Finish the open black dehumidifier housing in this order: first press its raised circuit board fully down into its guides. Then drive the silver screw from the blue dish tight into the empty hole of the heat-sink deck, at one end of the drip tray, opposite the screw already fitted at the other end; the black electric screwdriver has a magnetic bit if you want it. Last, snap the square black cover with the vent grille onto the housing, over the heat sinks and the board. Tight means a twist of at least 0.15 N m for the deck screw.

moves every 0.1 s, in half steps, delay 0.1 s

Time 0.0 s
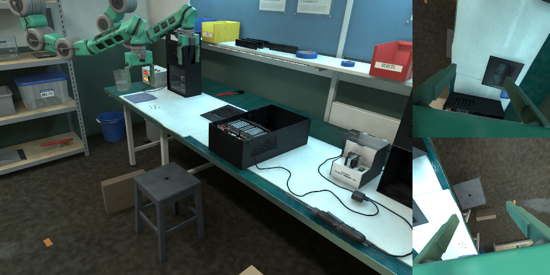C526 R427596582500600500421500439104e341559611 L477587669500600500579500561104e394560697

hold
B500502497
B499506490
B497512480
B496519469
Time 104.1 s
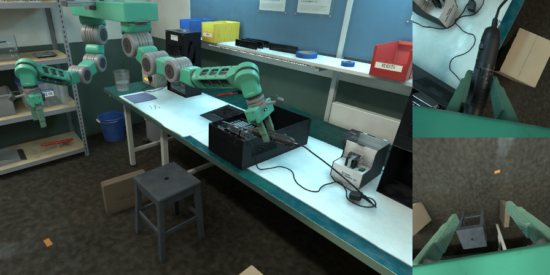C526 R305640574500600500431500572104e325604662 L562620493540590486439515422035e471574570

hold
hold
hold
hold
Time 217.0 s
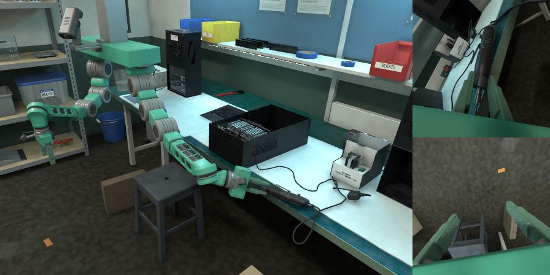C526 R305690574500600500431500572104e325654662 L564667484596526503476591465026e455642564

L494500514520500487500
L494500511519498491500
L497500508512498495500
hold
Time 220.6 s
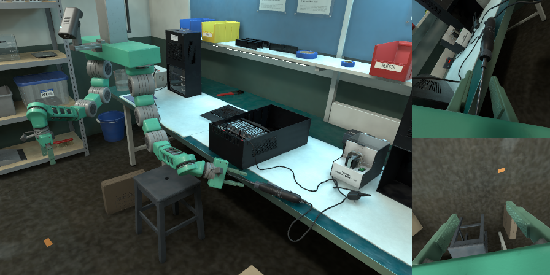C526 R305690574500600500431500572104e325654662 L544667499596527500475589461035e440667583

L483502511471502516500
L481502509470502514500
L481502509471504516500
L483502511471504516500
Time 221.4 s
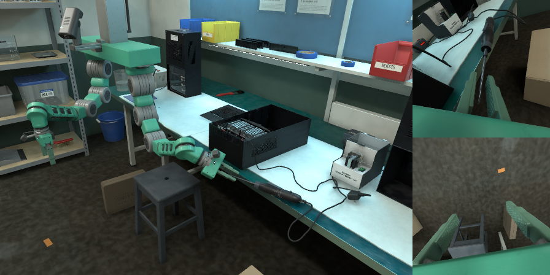C526 R305690574500600500431500572104e325654662 L536668503587544480455558432020e437672593

hold
L497502500497500503500
L500500500
hold
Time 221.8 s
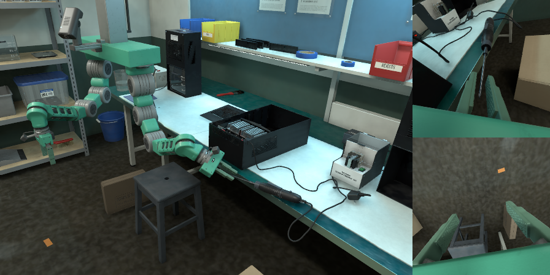C526 R305690574500600500431500572104e325654662 L535668504585546476452550428020e436674595

hold
L504500499
L507502496499500499480
hold
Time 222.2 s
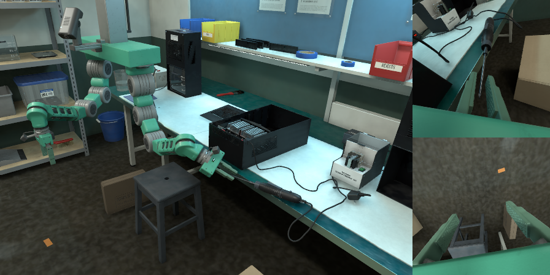C526 R305690574500600500431500572104e325654662 L535668504585546476452550428020e436673595

hold
hold
hold
hold
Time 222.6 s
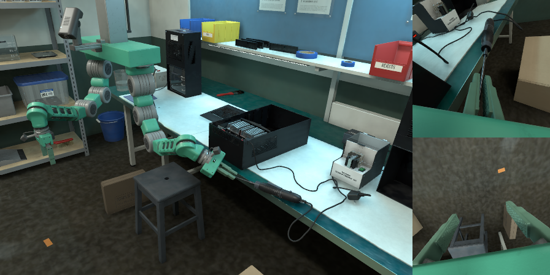C526 R305690574500600500431500572104e325654662 L536668503586546475452550428005e436673595

hold
hold
hold
hold
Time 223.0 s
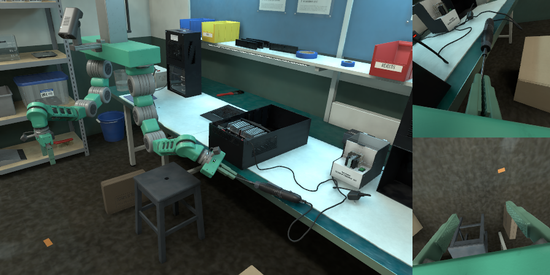C526 R305690574500600500431500572104e325654662 L536668503586546475452550428003e436673595

hold
L518500487500502500500
L535500473500506500500
L550500462500508500500
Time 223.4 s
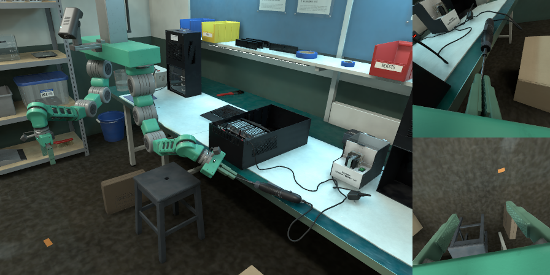C526 R305690574500600500431500572104e325654662 L536668503585546475452550428003e437673594

L553498460500510500500
L553498460500510500500
L551498461500510500500
L548498461499510501500
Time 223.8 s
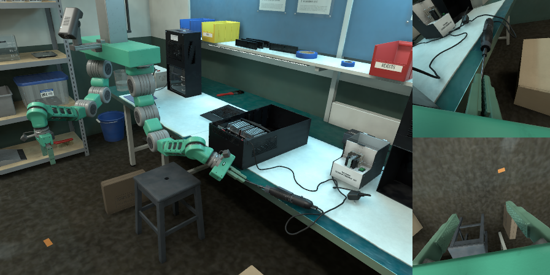C526 R305690574500600500431500572104e325654662 L546668496584546471449550430004e443669589

L550498459499510501500
L551498458500510500500
L551498458500510500500
L547500462500510500500
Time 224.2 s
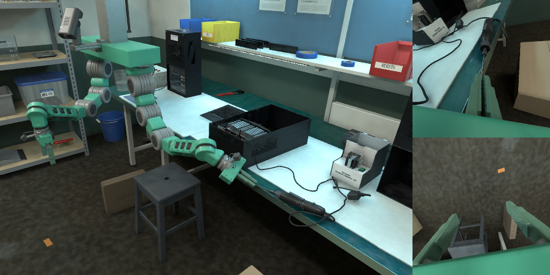C526 R305690574500600500431500572104e325654662 L555668489583546467445550433004e449663583

L540500466500508500500
L526500478500506500500
L513500488
hold
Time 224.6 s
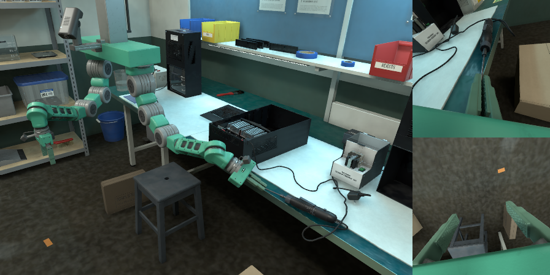C526 R305690574500600500431500572104e325654662 L563668483581546464443550435004e454657579

hold
hold
hold
L515500486500504500500
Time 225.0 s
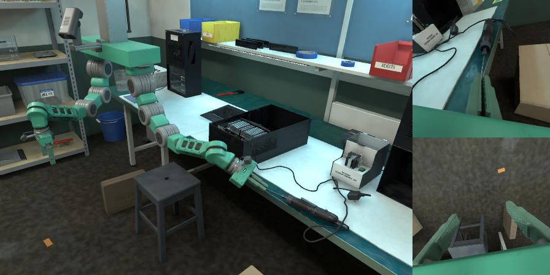C526 R305690574500600500431500572104e325654662 L563668482581546463443550435004e455657579

L532500473500508500500
L545500464500510500500
L551500461500510500500
L548500461500508500500
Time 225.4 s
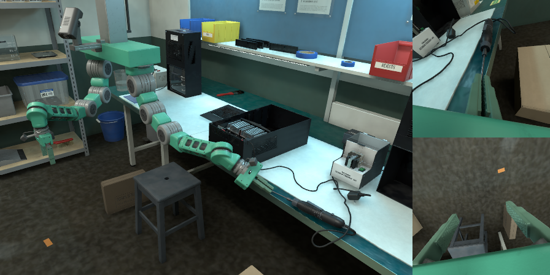C526 R305690574500600500431500572104e325654662 L569668478580545460440550438004e458652576

L545500464499508501500
L542500466499508501500
L538498470500508500510
L525498480500506500508
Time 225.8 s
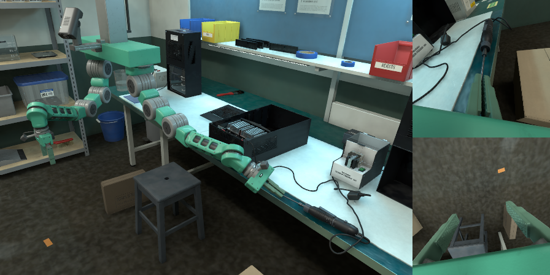C526 R305690574500600500431500572104e325654662 L578668471578545457438550440004e466639571

hold
hold
hold
hold
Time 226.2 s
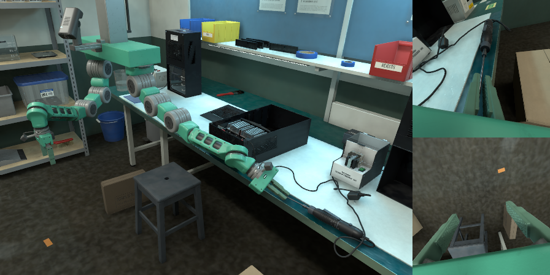C526 R305690574500600500431500572104e325654662 L580668469577545455436550441012e469632568

hold
hold
hold
hold
L488488505500500500516
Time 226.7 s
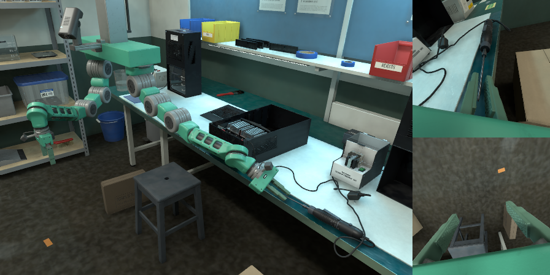C526 R305690574500600500431500572104e325654662 L580668470577545455436550441014e469632569

L478476512
L471468516
L472470517
L483478511
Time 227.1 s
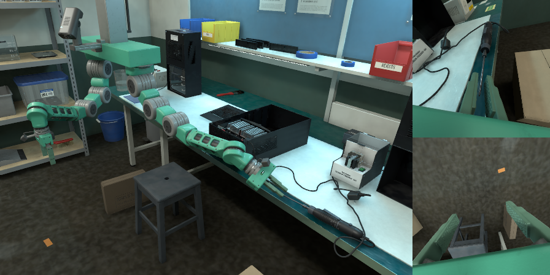C526 R305690574500600500431500572104e325654662 L577665471577546455436550441017e466639571

hold
hold
hold
hold
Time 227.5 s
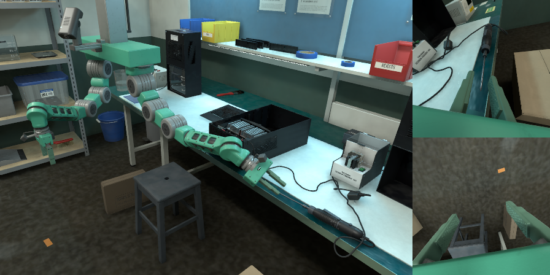C526 R305690574500600500431500572104e325654662 L575662473577546455436550441030e464642572

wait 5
R500496500 L500494500
R500488500e500488500 L500486500e501486499
R500476500e500476500 L500476500e501474499
R500466500e500464500 L500466497e501464499
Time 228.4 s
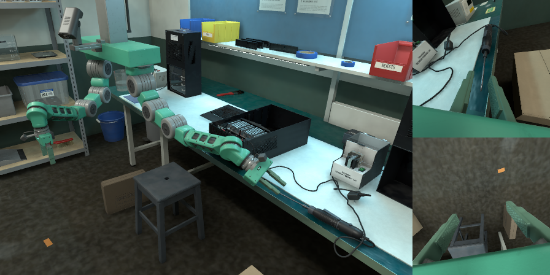C526 R305689574500600500431500572104e325654662 L575661473577546455436550441030e464641572

R500458500e500460500 L499460499e501460499
R500450500e499454499 L500450500e501454499
R500444500e499448499 L500444500e501450499
R500446500e500448500 L500446500e501450499
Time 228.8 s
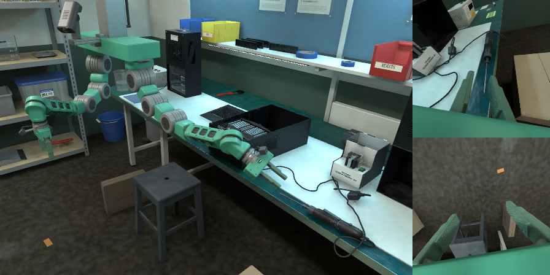C526 R305681574500600500431500572104e325646662 L575653473577545455436550441030e464634572

R500450500e500450500 L500448500e500450500
R500450500e500450500 L500452500e500450500
R500450500e500450500 L500452500e500450500
R500450500e500450500 L500450500e500452500
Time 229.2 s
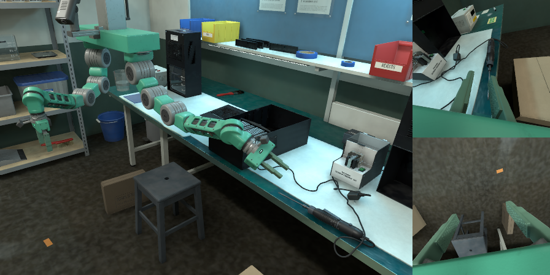C526 R305671574500600500431500572104e325636662 L575642473577545455436550441030e464624572

R500454500e500454500 L500454500e500454500
R500454500e500454500 L500454500e500454500
R500456500e500456500 L500458500e500454500
R500456500e500454500 L500456500e500454500
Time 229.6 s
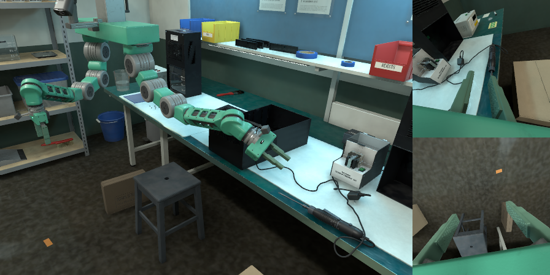C526 R305661574500600500431500572104e325627662 L575633473577545455436550441030e464615572

R500454500e500454500 L500454500e500454500
R500456500e500454500 L500454500e500454500
R500452500e500454500 L500452500e500454500
R500456500e500456500 L500456500e500456500
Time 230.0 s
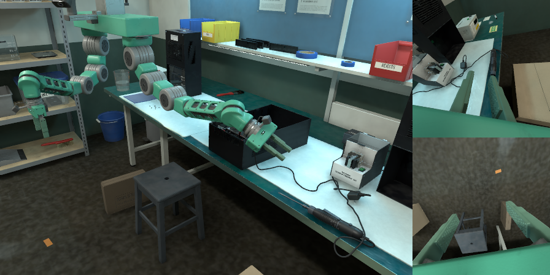C526 R305652574500600500431500572104e325618662 L575624473577545455436550441030e464606572

R500458500e500458500 L500458500e500456500
R500458500e500456500 L500456500e500456500
R500454500e500456500 L500456500e500456500
R500454500e500454500 L500454500e500456500
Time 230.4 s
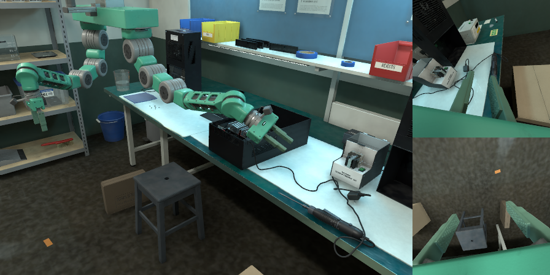C526 R305644574500600500431500572104e325609662 L575616473577546455436550441030e464597572

R500456500e500456500 L500456500e500456500
R500456500e500456500 L500456500e500456500
R500460500e500458500 L500460500e500458500
R500458500e500458500 L500460500e500458500
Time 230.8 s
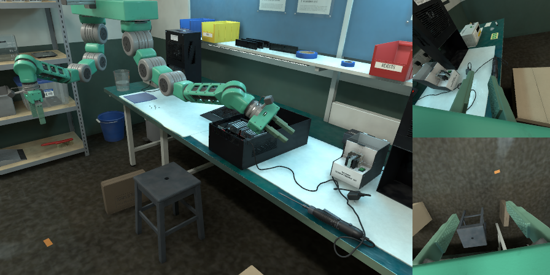C526 R305635574500600500431500572104e325601662 L575607473577545455436550441030e464588572

R500458500e500458500 L500458500e500456500
R500458500e500458500 L500458500e500456500
R500464500e500460500 L500462500e500458500
R500472500e500466503 L500472500e500464500
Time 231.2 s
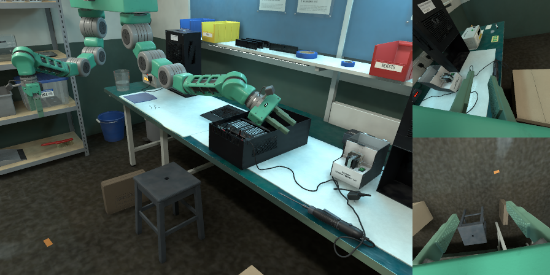C526 R305627574500600500431500572104e325592662 L575599473577545455436550441030e464580572

R500482500e501476501 L499482501e500476500
hold
hold
hold
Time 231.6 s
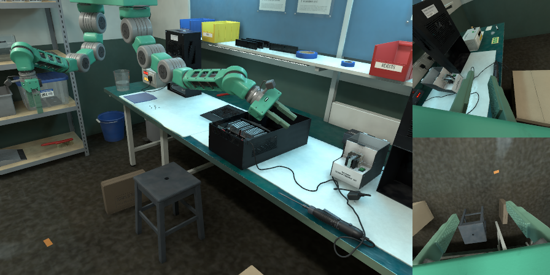C526 R305623574500600500431500572104e325588662 L574595473577546455436550441030e464575572

hold
R500498500
L500498500500500500540
L497500497502504496540
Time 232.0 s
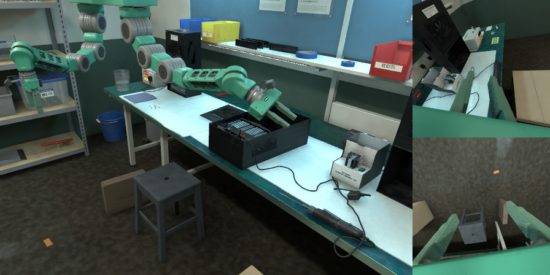C526 R305623574500600500431500572104e325588662 L574595473577545455436550441030e464575572

L492502491503510489540
L484504485506516480540
L477508481508520473540
L470506479508522468540
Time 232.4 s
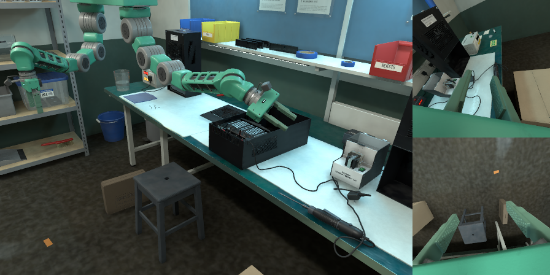C526 R305623574500600500431500572104e325588662 L573595471577540451437557447043e463578573

L465506480508522465540
L462502483508522465540
L460500483507522466538
L457498486506520465500
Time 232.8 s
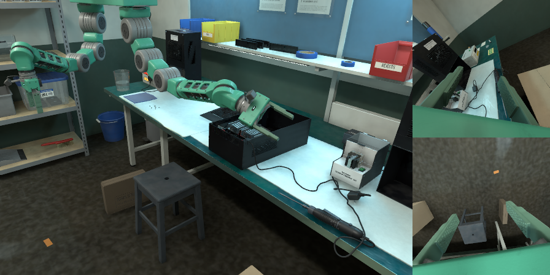C526 R305623574500600500431500572104e325588662 L566596467577526441445573460079e458587577

L452500487506520465500
L447498489507520463500
L445494491507520463500
L444494495504518463500
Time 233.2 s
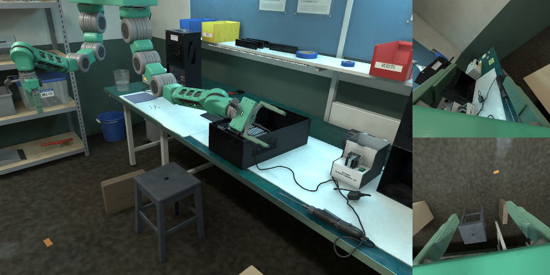C526 R305623574500600500431500572104e325588662 L556596465573511432460587471104e453594581

L441494498504518463500
L435494500504516463500
L432492503503516462500
L428492504503516462500
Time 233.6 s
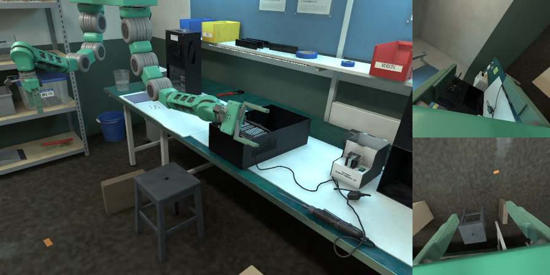C526 R305623574500600500431500572104e325588662 L544595464565496424479595477104e447601587

L426490508502516460500
L423488511502514460500
L423488514502514460500
L420486517502514460500
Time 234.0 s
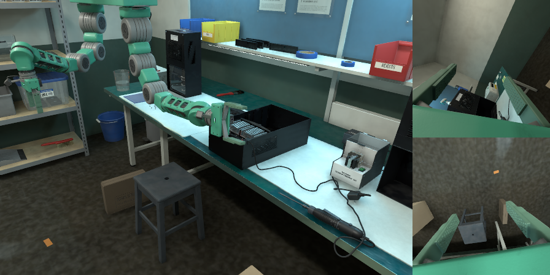C526 R305623574500600500431500572104e325588662 L532593466556483419499598480104e441607594

L417488519499512460500
L414488522499512460500
L411486525496512460500
L410484529497512459500
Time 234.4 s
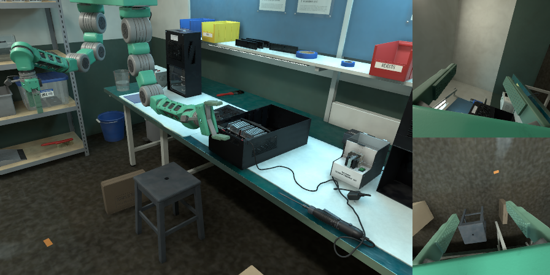C526 R305623574500600500431500572104e325588662 L513590470541469414526594479104e435613601

L411486533496510460500
L411486536495508459500
L408486539493508460500
L406486540493510460500
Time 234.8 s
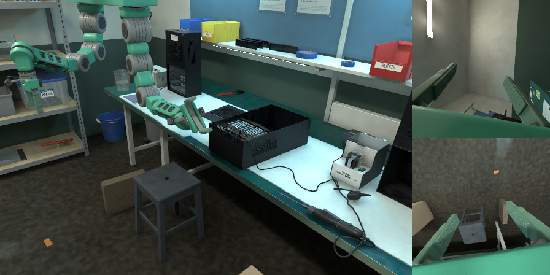C526 R305623574500600500431500572104e325588662 L496588477526458413549583474104e428617610

L404486543493510460500
L405486547490508460500
L405486550489508461500
L405486553487506460500
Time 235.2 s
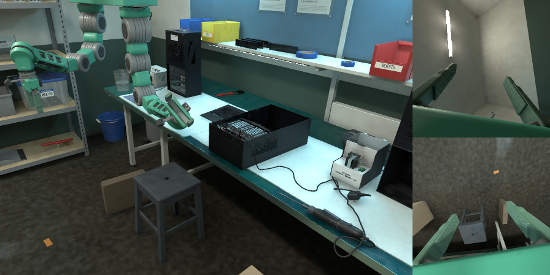C526 R305623574500600500431500572104e325588662 L477585485508449415568566467104e422619619

L404486556487506460500
L404486559486506461500
L406486560486506461500
L406488563484506463500
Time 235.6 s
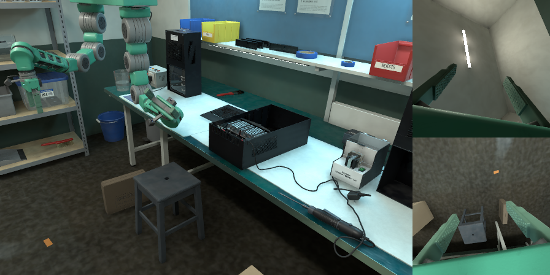C526 R305623574500600500431500572104e325587662 L458582496491442419581543460104e417620628

L407488564484506463500
L407488567482506462500
L408488569482506462500
L411490572480506464500
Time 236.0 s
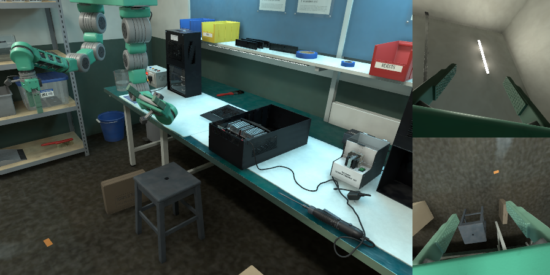C526 R305623574500600500431500572104e325587662 L440580509473438426587517454104e411619637

L412490573480506464500
L414492574477506464500
L415492576477504464500
L418492576476504465500
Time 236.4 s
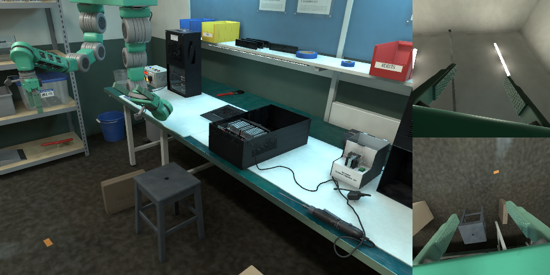C526 R305623574500600500431500572104e325587662 L423578523456438436586489451104e407617646

L419492578476504465500
L422494578474506466500
L425496578476506468500
L429496577474506469500
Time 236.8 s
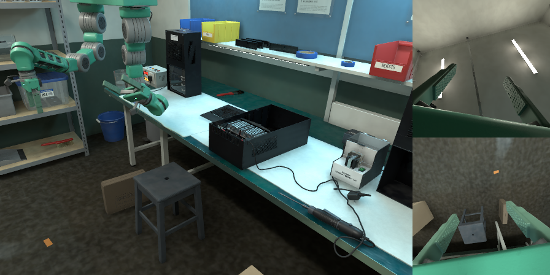C526 R305623574500600500431500572104e325588662 L408577539440440447580462453104e402614655

L433496575473506471500
L444498566476504474500
L458498549481504479500
L475498532489504488500
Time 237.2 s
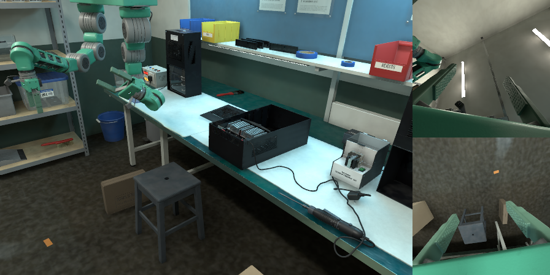C526 R305623574500600500431500572104e325588662 L396576552428445457570441459104e399609663

L488498514495502494500
hold
L500500500
hold
B500500501
B498501505
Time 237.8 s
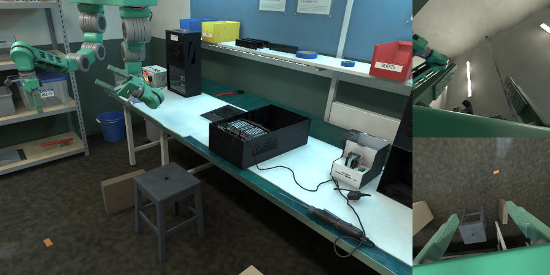C526 R305623574500600500431500572104e325588662 L393576555426446460567437460104e398608665

B496503514
B493505523
B490507533
B487506541
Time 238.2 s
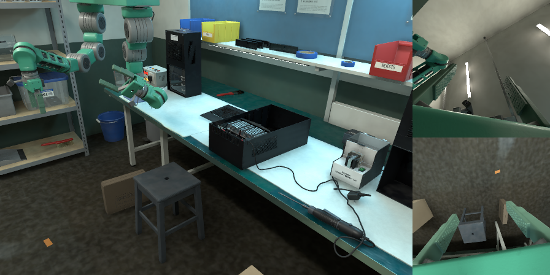C526 R310623571500600500428500570104e327588660 L399576556427446458568437463104e400608666

B484504550
B481503557
B479505564
B477507569
